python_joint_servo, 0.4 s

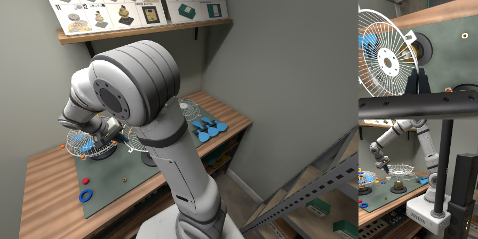R joints -33 16 112 -28 69 41, 459 144 223, 5 -48 -87, -9 87 -48, 3. Torso joints 519. Base. Camera -3 112 707, 66 -35 -67, -47 -88 0
arm.servo_j([-0.573, 0.276, 1.950, -0.482, 1.202, 0.710])
arm.gripper.move(0.003)
torso.move(0.519)
base.move(0.000, 0.000, 0.000)

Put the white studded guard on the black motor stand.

arm.servo_j([-0.582, 0.289, 1.956, -0.485, 1.193, 0.725])
arm.gripper.move(0.000)
